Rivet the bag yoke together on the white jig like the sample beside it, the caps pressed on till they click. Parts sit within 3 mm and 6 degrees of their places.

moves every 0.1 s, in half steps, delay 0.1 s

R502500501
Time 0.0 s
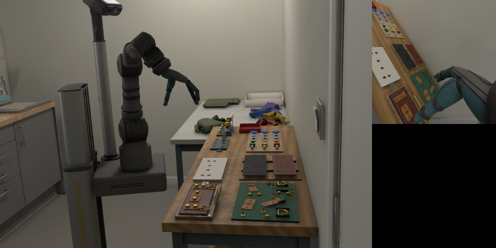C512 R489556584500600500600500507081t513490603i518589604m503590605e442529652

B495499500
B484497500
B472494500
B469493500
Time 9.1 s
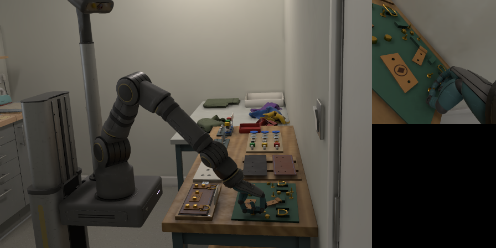C512 R538634534500600500598500482000t515532589i516545591m505537559e455540565

Rm500500497
hold
Rt500501500i500499500
R501498498
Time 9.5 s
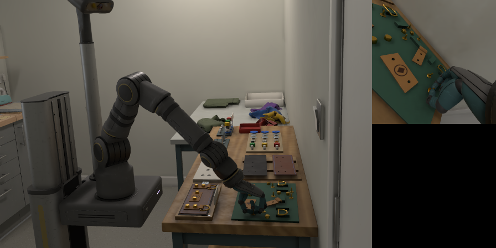C512 R538634534500600500598500482000t515533590i516545591m506537556e455540565

R501496498t500502499m500500501
R500484500i500498499
R499468506
R496452523
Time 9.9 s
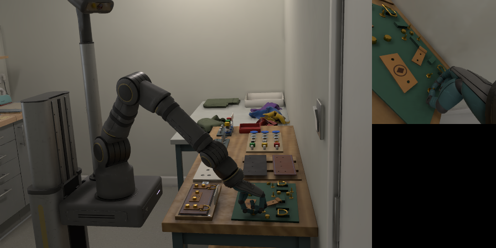C512 R538632534500600500598500482000t515532590i516545592m506537557e455539566

R493442550
R488446580499500502500
R484460609
R482476626500500504500
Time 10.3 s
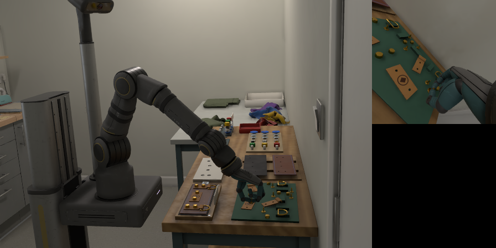C512 R537624542500600500598500482000t515532590i516545592m506537557e451534575

R481488634502500505500
R479494638
R479498640502500505500i501497499
R479500640t501503499i501497498
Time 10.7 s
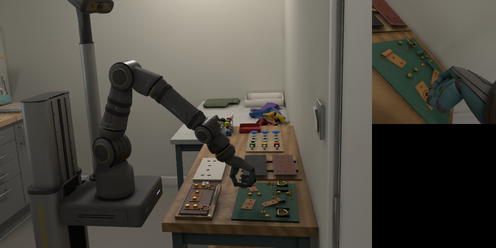C512 R534622560498600500598502482000t515532590i516545592m506537557e447531583

R481500639503500503500m500500499
R481500639503500503500t501504498i501496498
R481500639503500503500m500501498
R479500640502500505500
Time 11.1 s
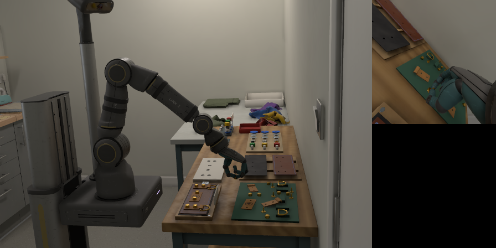C512 R530622585495600500598505482000t515533590i517545592m506537556e441529592

R479500638i500497498
R479500638502502505500
R479500638
R481500639
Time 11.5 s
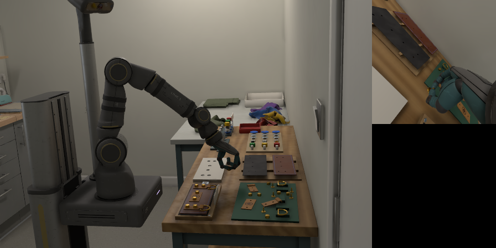C512 R526622607493600501598507482000t515533590i516545591m506538555e440529595

R479500638503500503500
R481498639
R479500638502500505500
R479500640
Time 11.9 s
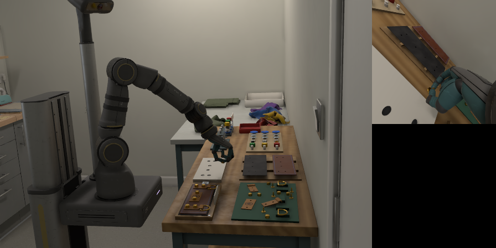C512 R523622629491600501598509482000t515533590i516545591m506538555e444530599

R479502640502500505500
R479506633
R481514619503500503500
R485522596
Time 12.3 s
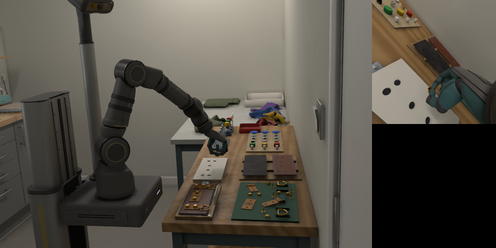C512 R519623651489599502598511482000t515533590i516545591m506538555e451533606

R490530566
R494528537
R497520516
Rt501502499i500498499
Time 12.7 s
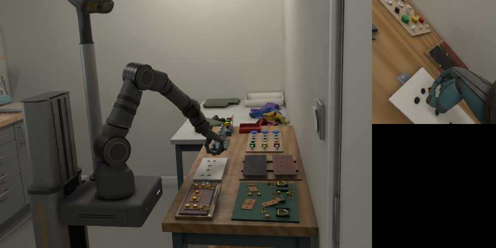C512 R518627662488599502598512482000t515533590i516545591m506538555e454536611

Rm500500501
hold
Rt500502499m500499502
hold
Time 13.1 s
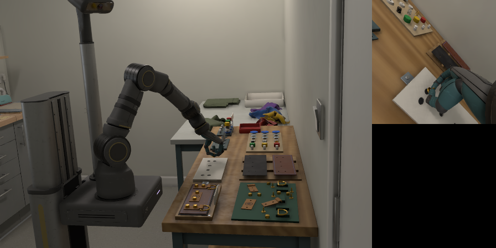C512 R517628663488599503598512482000t515533590i516545592m506537556e455536611

hold
R502498496
hold
hold
R502498496
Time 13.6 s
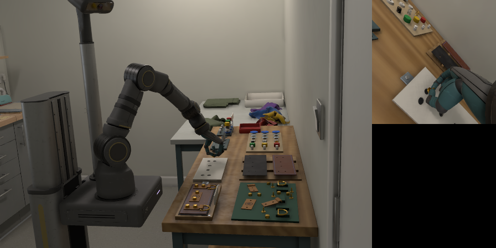C512 R518628662488599503598512482000t515533590i516545592m506537557e455536611

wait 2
R502506496499500502500
R500514496
R500520496
R500520496
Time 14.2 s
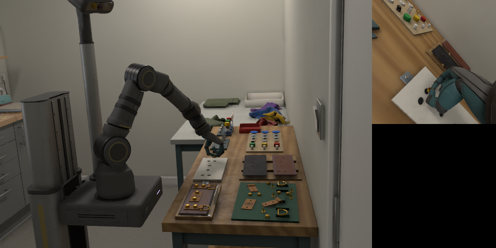C512 R518629662487599502598513482000t515533590i516545592m506537557e456537612

R502516496
R502512496
R503508497
R505504498
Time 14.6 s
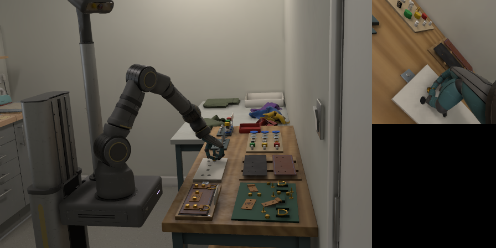C512 R518632662487599502598513482000t515533590i516545592m506537557e456538612

R508502497
R508500497499500497500
R503500497497500492500
R499500497498500486500
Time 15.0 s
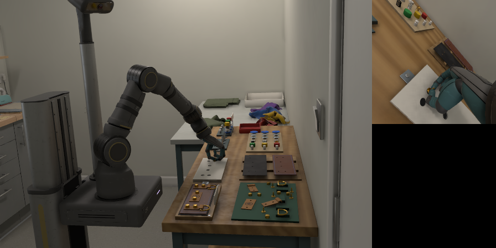C512 R519632662489599502598511482000t515532590i516545592m506537557e457538613

R499500497497500488500
Rt500502499i500499499
Rt500501500i500499500
Rt500499500i500501500
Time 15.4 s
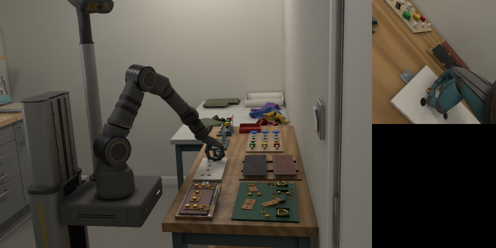C512 R519632662494600500598506482000t515532590i516545592m506537557e456538614

Rt500498500
Rt500498500i500502500
Rt500497500i500503500
Rt500496500i499505500
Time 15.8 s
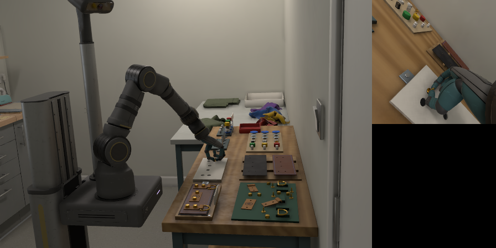C512 R519632662494600500598506482000t515529590i516547592m506537557e456538614

Rt500498500i499505500m500500503
Rt500499500m500500504
Rm500500504
hold
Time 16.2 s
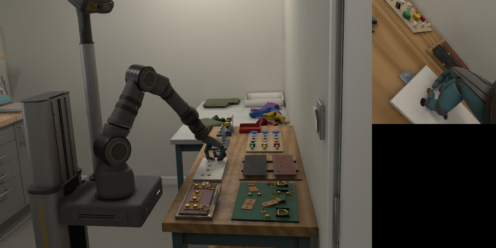C512 R519632662494600500598506482004t515527590i515552592m506536561e456538614

Rm500500502
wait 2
R501478492
R505456480
R510440450501500498500
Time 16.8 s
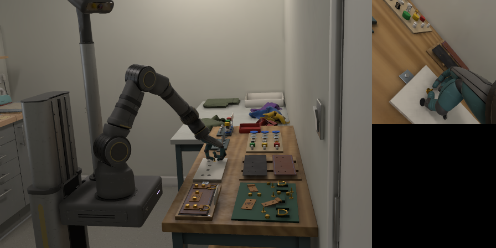C512 R519630661494600500598506482004t515527590i515552592m506536562e455537613

R517440418
R524456388
R528472370
R530488360499500497500
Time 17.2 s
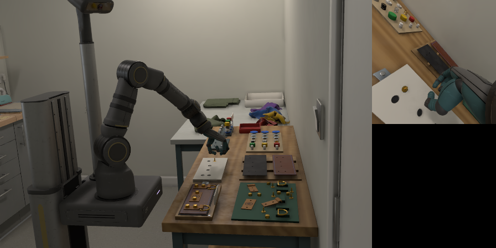C512 R522622646495600500598505482004t515527590i515552592m506536562e448532604

R530494356
R529498353
R531500354
R531500354
